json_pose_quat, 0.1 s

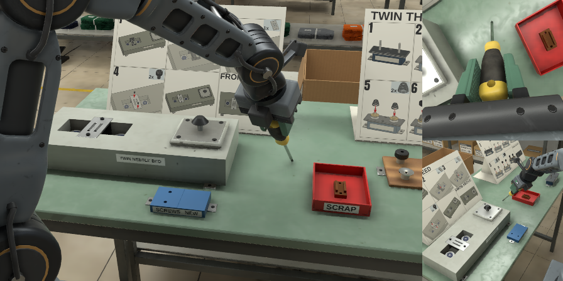R 450 -315 138, 52 -21 -83, -37 -93 0, 31. Base. Camera -324 -314 516, 87 13 -48, 15 -99 -1
{"arm": {"position": [0.450, -0.315, 0.138], "rotation": [0.056, 0.939, -0.182, 0.288], "gripper": 0.031}, "base": [0.000, 0.000, 0.000]}

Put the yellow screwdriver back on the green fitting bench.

{"arm": {"position": [0.435, -0.309, 0.124], "rotation": [0.045, 0.952, -0.186, 0.238], "gripper": 0.000}}
